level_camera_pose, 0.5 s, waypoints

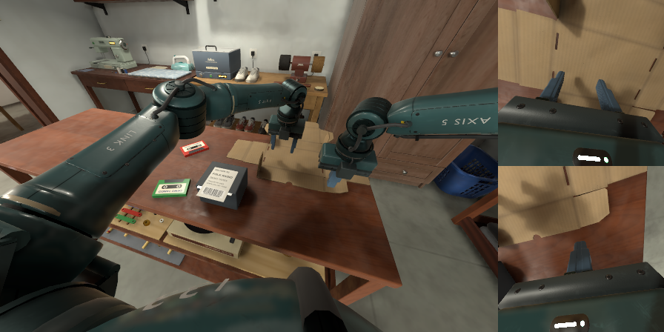R 233 342 321, 5 99 16, 96 0 -30, 0. L 125 357 511, 3 98 17, 96 2 -29, 60. Base. Head 17 41. Camera 416, 0 66 75, 100 0 0
R558586330505599516596500470000 L531589378503598517596502471060 B500500500 E500500

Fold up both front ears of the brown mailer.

R558586330506598516596499471000 L531591378504598519595502470088
